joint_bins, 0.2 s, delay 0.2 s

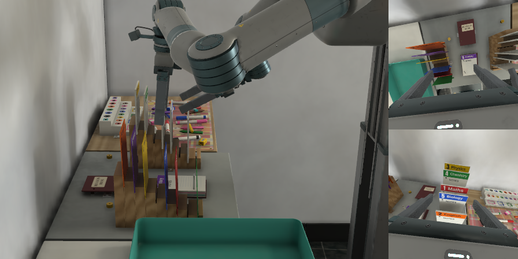R joints 34 45 -95 133 -31 -89 95, 489 -188 212, 88 0 -47, -1 -100 0, 128. L joints 63 31 -73 113 64 -99 75, 547 113 280, 8 0 -100, -2 -100 0, 128. Torso joints 902. Base. Camera 477 1567 760, -1 -94 -34, -100 1 1

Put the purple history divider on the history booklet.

128 128 128 128 128 128 128 255 121 141 126 141 102 138 130 255 128 128 128 128
